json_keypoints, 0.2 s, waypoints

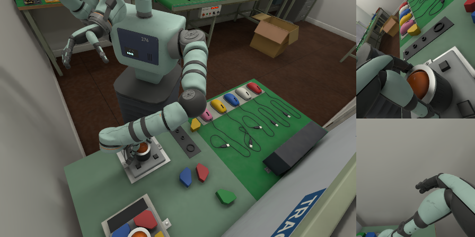R 380 2 460, 68 51 -53, 60 -80 0, 81, tips 13 -10 103, 18 89 104, 3 90 105. L 400 146 82, 0 1 -100, 93 -37 0, 81, tips 13 11 103, 17 -89 104, 3 -89 105. Base. Camera 699 348 742, -62 -12 -78, -31 95 9
{"right": {"points": [297.7, -58.7, 523.3, 349.7, 42.4, 460.0, 409.8, -38.3, 460.4], "thumb": [12.6, -10.3, 103.3], "index": [17.8, 89.0, 104.3], "middle": [3.4, 89.6, 105.3]}, "left": {"points": [399.9, 145.3, 202.3, 446.9, 127.8, 82.3, 353.2, 164.6, 82.4], "thumb": [13.1, 10.7, 103.2], "index": [17.1, -88.9, 104.3], "middle": [3.2, -89.4, 105.0]}, "base": [0.0, 0.0, 0.000]}

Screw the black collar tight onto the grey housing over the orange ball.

{"right": {"points": [297.6, -58.3, 523.0, 349.7, 43.0, 460.2, 409.7, -37.7, 460.2]}, "left": {"points": [400.6, 149.4, 201.7, 448.5, 163.5, 81.5, 351.9, 135.3, 81.9], "thumb": [12.8, 11.1, 103.0], "index": [18.2, -88.9, 104.3], "middle": [3.2, -89.1, 105.0]}, "base": [0.3, 0.5, 0.000]}
